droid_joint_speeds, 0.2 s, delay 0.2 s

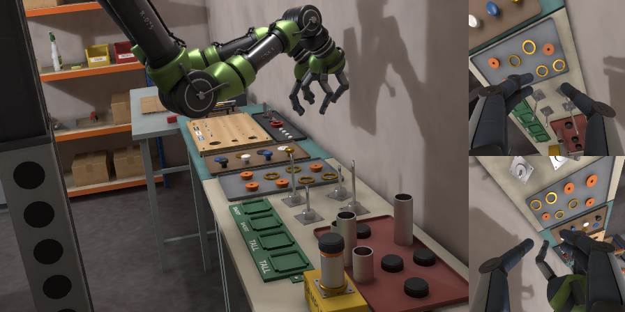R joints -15 19 95 -7 -75 -129, 635 -31 1109, 8 43 -90, -89 44 13, 41, tips 0 -29 145, 12 28 146, -12 28 146. L joints -13 23 81 15 -69 156, 648 67 1052, -2 2 -100, 81 -58 -2, 42, tips 0 31 145, 12 -29 147, -12 -29 147. Torso joints 816. Base. Camera -4 -1242 1439, 28 90 -33, 94 -33 -10

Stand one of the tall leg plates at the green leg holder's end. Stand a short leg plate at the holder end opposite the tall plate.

[0.05, -0.05, 0.09, 0.05, -0.02, -0.04, 0.68, 0.000, 0.000, 0.000, 0.000, 0.000, 0.000, 0.000, 0.000, 0.000, -0.06, -0.02, 0.06, -0.06, -0.02, 0.06, 0.66, 0.000, 0.000, 0.000, 0.000, 0.000, 0.000, 0.000, 0.000, 0.000, 0.000, -0.057, -0.140, -0.01]
